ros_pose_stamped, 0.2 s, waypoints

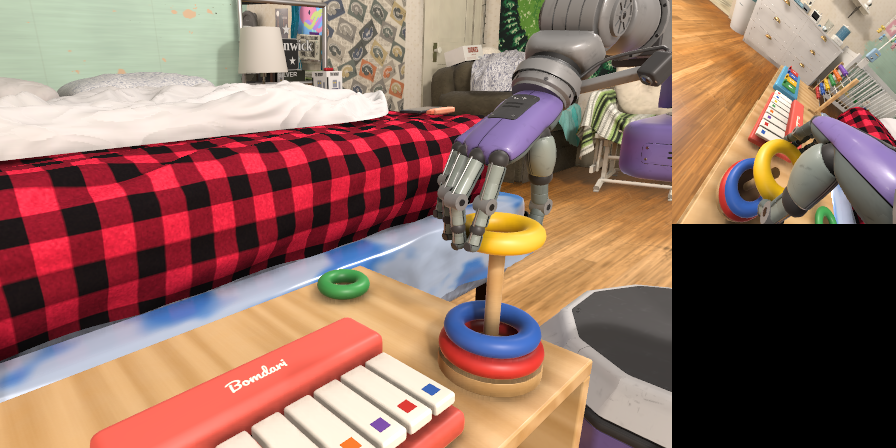R 89 665 161, 0 0 -100, 17 98 0, 83, tips 14 0 122, 21 98 121, 4 98 123, -12 94 120, -28 94 102. Camera -137 1075 313, 73 -61 -31, -65 -76 -3
pose: {position: {x: 0.0888, y: 0.6654, z: 0.1613}, orientation: {x: -0.087, y: -0.996, z: 0.000, w: 0.002}}
gripper: {position: 0.0827}
thumb: {thumb_x: 0.0145, thumb_y: 0.0002, thumb_z: 0.1222}
index: {index_x: 0.0211, index_y: 0.0976, index_z: 0.1209}
middle: {middle_x: 0.0044, middle_y: 0.0982, middle_z: 0.1228}
ring: {ring_x: -0.0125, ring_y: 0.0943, ring_z: 0.1195}
little: {little_x: -0.0276, little_y: 0.0937, little_z: 0.1020}

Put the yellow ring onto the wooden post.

pose: {position: {x: 0.0884, y: 0.6643, z: 0.1296}, orientation: {x: -0.087, y: -0.996, z: -0.001, w: 0.000}}
gripper: {position: 0.0677}
thumb: {thumb_x: 0.0148, thumb_y: 0.0131, thumb_z: 0.1225}
index: {index_x: 0.0209, index_y: 0.0936, index_z: 0.1224}
middle: {middle_x: 0.0039, middle_y: 0.0918, middle_z: 0.1235}
ring: {ring_x: -0.0125, ring_y: 0.0945, ring_z: 0.1196}
little: {little_x: -0.0275, little_y: 0.0938, little_z: 0.1020}
